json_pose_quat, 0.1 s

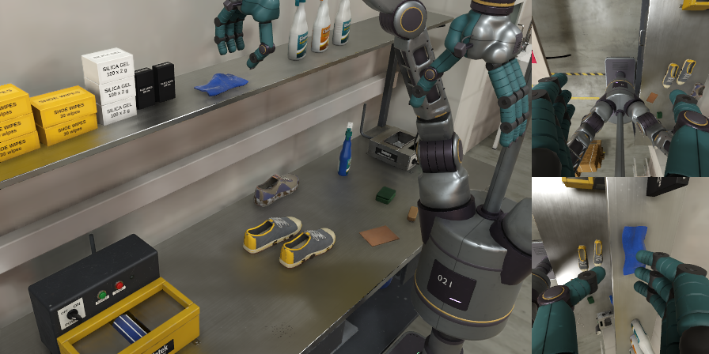R 477 -699 845, 0 -30 -95, -1 -95 30, 60, tips 0 -46 232, 37 43 235, 0 42 235, -37 43 235. L 453 -4 878, 0 0 -100, 0 -100 0, 202, tips 0 120 232, 37 -117 234, 0 -117 234, -37 -117 234. Camera 1593 406 1373, -64 -56 -53, -68 73 5
{"right": {"position": [0.477, -0.699, 0.845], "rotation": [0.152, 0.988, -0.004, 0.001], "gripper": 0.060, "thumb": [0.000, -0.046, 0.232], "index": [0.037, 0.043, 0.235], "middle": [0.000, 0.042, 0.235], "ring": [-0.037, 0.043, 0.235]}, "left": {"position": [0.453, -0.004, 0.878], "rotation": [0.001, -1.000, 0.000, 0.001], "gripper": 0.202, "thumb": [0.000, 0.120, 0.232], "index": [0.037, -0.117, 0.234], "middle": [0.000, -0.117, 0.234], "ring": [-0.037, -0.117, 0.234]}}

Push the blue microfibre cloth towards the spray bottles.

{"right": {"position": [0.467, -0.714, 0.837], "index": [0.037, 0.043, 0.234], "middle": [0.000, 0.042, 0.234], "ring": [-0.037, 0.043, 0.234]}, "left": {"position": [0.453, -0.003, 0.878], "rotation": [0.000, -1.000, 0.000, 0.001]}}
